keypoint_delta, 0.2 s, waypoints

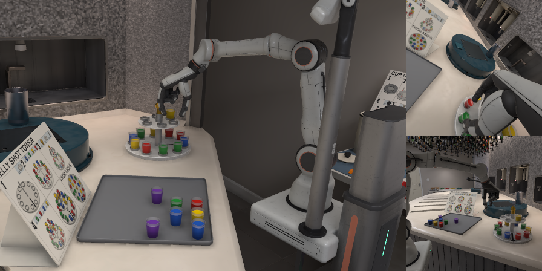R -94 487 1677, 0 100 1, -100 0 10, 30, tips 21 31 177, 21 102 178, 9 62 105, -14 57 94, -30 56 84. Camera 719, 2 33 94, 100 -6 0

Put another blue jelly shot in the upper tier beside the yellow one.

R506515449504500503494500491t500500500i500499500m500500500r500500500l500500500
